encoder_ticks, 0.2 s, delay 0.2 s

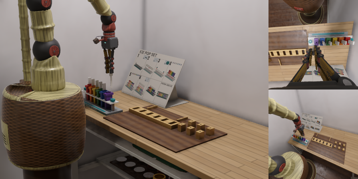R joints -21 -6 29 118 -2 38 11, 404 139 242, 2 -2 -100, -21 98 -2, 7. Torso joints 273. Base. Camera -406 -1923 767, 40 87 -28, 91 -42 0
1808,1974,2381,3396,2024,2479,2172,7,273,0,0,2048

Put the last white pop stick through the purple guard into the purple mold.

1780,1978,2387,3397,2037,2469,2191,0,273,0,0,2048
